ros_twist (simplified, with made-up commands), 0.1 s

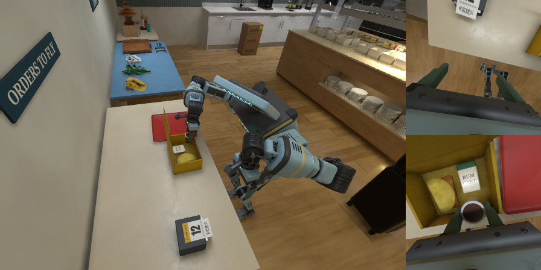R 509 -63 119, 16 0 -99, -1 -100 0, 47. L 414 394 263, 0 0 -100, 0 -100 0, 110. Base. Camera 712 734 893, -25 -69 -68, -95 30 5

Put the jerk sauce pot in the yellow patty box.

right_twist: {linear: {x: 0.002, y: 0.001, z: -0.137}, angular: {x: -0.01, y: 0.00, z: -0.05}}
right_gripper: {position: 0.046}
left_twist: {linear: {x: 0.000, y: 0.000, z: 0.000}, angular: {x: 0.00, y: 0.00, z: 0.00}}
left_gripper: {position: 0.110}
cmd_vel: {linear: {x: 0.000, y: 0.000}, angular: {z: 0.00}}
